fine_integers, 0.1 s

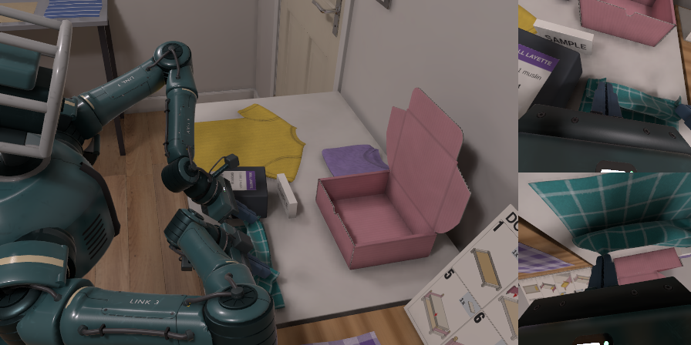R 436 -73 62, 72 -1 -70, 0 100 -2, 2. L 445 86 65, 72 -1 -69, 0 -100 1, 2. Base. Camera 249 -710 830, 20 76 -61, 97 -23 3
43619,-7315,6249,-68,23415,-180,155,44543,8570,6519,28813,-7,12273,170,0,0,0

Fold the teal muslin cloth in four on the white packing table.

42799,-7359,5534,-72,23241,-194,0,43724,8518,5804,28764,-54,12560,0,-2,2,0
